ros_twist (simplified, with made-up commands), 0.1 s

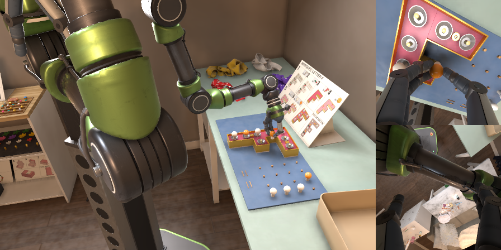R 234 -343 1600, 0 0 -100, 100 0 0, 126, tips 0 -75 146, 12 74 147, -12 74 147. L 404 506 905, -1 0 -100, 79 -62 -1, 14, tips 0 14 144, 12 -17 146, -12 -17 146. Base. Camera 624 -626 1736, -42 71 -56, 89 45 -9

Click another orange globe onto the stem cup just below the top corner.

right_twist: {linear: {x: 0.000, y: 0.006, z: 0.001}, angular: {x: 0.00, y: 0.00, z: 0.00}}
right_gripper: {position: 0.126}
right_thumb: {thumb_x: 0.000, thumb_y: 0.000, thumb_z: 0.000}
right_index: {index_x: 0.000, index_y: 0.000, index_z: 0.000}
right_middle: {middle_x: 0.000, middle_y: 0.000, middle_z: 0.000}
left_twist: {linear: {x: -0.058, y: 0.125, z: 0.001}, angular: {x: 0.00, y: 0.00, z: 0.00}}
left_gripper: {position: 0.001}
left_thumb: {thumb_x: 0.000, thumb_y: 0.000, thumb_z: 0.000}
left_index: {index_x: 0.000, index_y: 0.000, index_z: 0.000}
left_middle: {middle_x: 0.000, middle_y: 0.000, middle_z: 0.000}
cmd_vel: {linear: {x: 0.000, y: 0.000}, angular: {z: 0.00}}
